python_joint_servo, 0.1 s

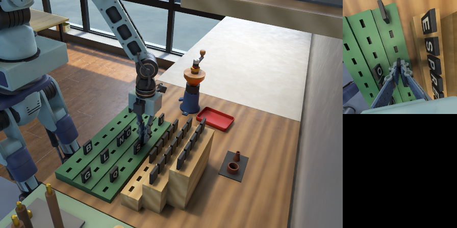R joints 9 51 21 106 -33 30 -56, 500 62 56, -1 0 -100, 100 -1 -1, 8. Torso joints 428. Base. Camera 868 -623 714, -30 76 -58, 91 42 7
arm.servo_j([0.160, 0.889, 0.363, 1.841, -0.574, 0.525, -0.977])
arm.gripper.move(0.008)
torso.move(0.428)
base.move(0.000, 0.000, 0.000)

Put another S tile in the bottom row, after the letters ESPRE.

arm.servo_j([0.175, 0.840, 0.380, 1.853, -0.539, 0.558, -0.960])
arm.gripper.move(0.000)
